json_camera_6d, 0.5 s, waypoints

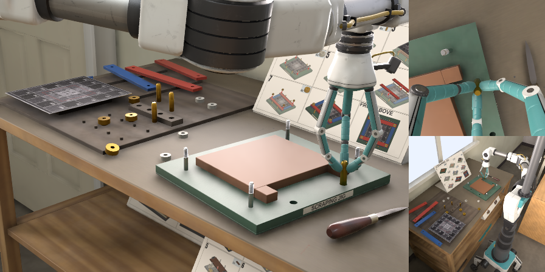R 243 49 1129, 0 93 36, -15 36 -92, 7, tips 0 -8 199, 9 6 199, -9 6 199. Base. Camera 508, 0 -93 -36
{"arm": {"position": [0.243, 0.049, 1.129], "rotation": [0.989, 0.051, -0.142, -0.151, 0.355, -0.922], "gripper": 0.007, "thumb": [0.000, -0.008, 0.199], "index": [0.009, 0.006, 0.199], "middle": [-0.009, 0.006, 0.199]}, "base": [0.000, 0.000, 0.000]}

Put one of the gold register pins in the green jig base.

{"arm": {"position": [0.244, 0.059, 1.133], "rotation": [0.989, 0.051, -0.142, -0.151, 0.356, -0.922], "gripper": 0.000, "thumb": [0.000, 0.000, 0.196], "index": [-0.005, -0.001, 0.194], "middle": [0.005, -0.003, 0.193]}, "base": [0.000, 0.000, 0.000]}
